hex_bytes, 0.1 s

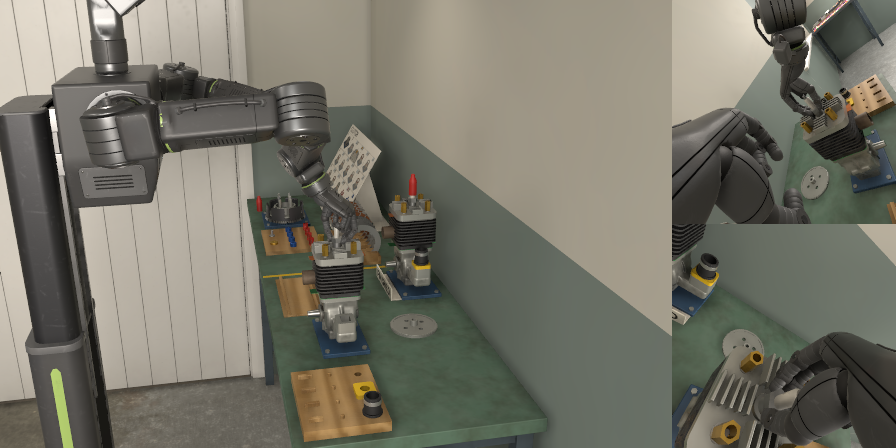R -6 538 1418, -11 99 2, 99 11 -8, 14, tips 14 25 104, 20 52 105, 5 53 105, -8 34 48, -18 34 44. L -82 463 1632, 17 95 -26, -51 31 80, 18, tips 14 -18 90, 14 -60 91, 5 -36 62, -8 -34 55, -18 -32 50. Base. Camera 776, -1 34 94, 100 2 0

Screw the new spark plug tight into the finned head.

8017FF7FB7F681189AFF28067A681A80783380D8008398138007F48008008008007FD807800800800800C5B800800800800800800800800800800800800800800800800800800
